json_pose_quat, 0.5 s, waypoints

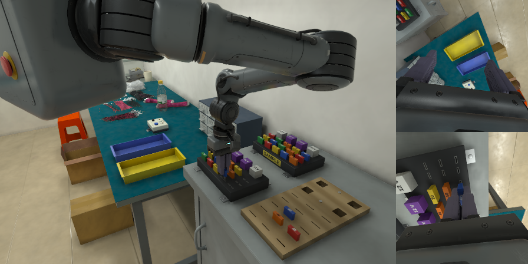R 354 -200 77, 0 0 -100, -91 42 0, 9. L 320 184 415, 0 0 -100, -42 91 0, 94. Base. Camera -226 -577 550, 69 57 -44, 62 -78 -3
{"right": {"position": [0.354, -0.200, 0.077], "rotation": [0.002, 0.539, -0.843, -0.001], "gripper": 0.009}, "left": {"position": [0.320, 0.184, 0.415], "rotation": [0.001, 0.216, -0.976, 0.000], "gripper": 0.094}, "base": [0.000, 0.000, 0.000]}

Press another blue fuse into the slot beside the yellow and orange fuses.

{"right": {"position": [0.354, -0.200, 0.069], "rotation": [0.002, 0.540, -0.842, -0.001], "gripper": 0.000}, "left": {"rotation": [0.000, 0.217, -0.976, 0.001]}}
